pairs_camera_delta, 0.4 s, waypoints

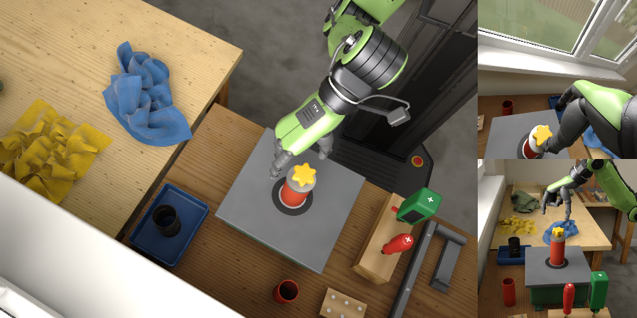R 104 9 721, 3 51 86, -91 36 -18, 53, tips 15 0 124, 15 94 126, 6 43 74, -10 41 66. Base. Camera 1775, 4 -37 -93

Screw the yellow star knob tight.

position x=-14 y=-7 z=-19 rotation rx=-9.9 ry=+7.5 rz=+10.8 grip=+1 thumb thumb_x=+0 thumb_y=+0 thumb_z=+0 index index_x=+0 index_y=+0 index_z=+0 middle middle_x=+0 middle_y=+0 middle_z=+0 ring ring_x=+0 ring_y=+0 ring_z=+0 | base forward=+0 left=+0 turn_left=+0.0
